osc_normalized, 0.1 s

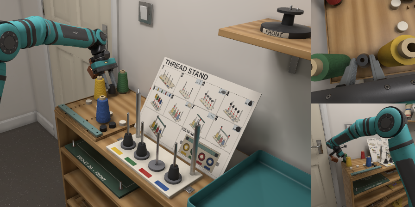R 815 -2 58, -14 -50 -86, -97 26 0, 30. Camera -221 -841 648, 77 44 -46, 52 -86 4

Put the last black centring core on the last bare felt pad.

[-0.013, -0.016, 0.136, 0.022, -0.019, -0.027, 0.57]
